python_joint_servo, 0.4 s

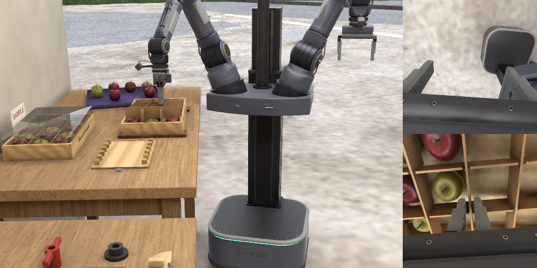R joints 6 15 -19 115 -15 37 61, 387 -354 77, 12 3 -99, -96 -26 -12, 12. L joints -17 -20 -31 110 -30 84 -11, 252 400 251, 0 0 -100, 0 -100 0, 110. Torso joints 522. Base. Camera 2260 337 578, -92 -26 -31, -26 96 -3
right.servo_j([0.097, 0.270, -0.336, 2.013, -0.258, 0.651, 1.066])
right.gripper.move(0.012)
left.servo_j([-0.291, -0.356, -0.541, 1.919, -0.526, 1.462, -0.189])
left.gripper.move(0.110)
torso.move(0.522)
base.move(0.000, 0.000, 0.000)

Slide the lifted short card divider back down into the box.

right.servo_j([0.109, 0.306, -0.336, 2.019, -0.251, 0.607, 1.060])
base.move(0.000, 0.000, -0.001)
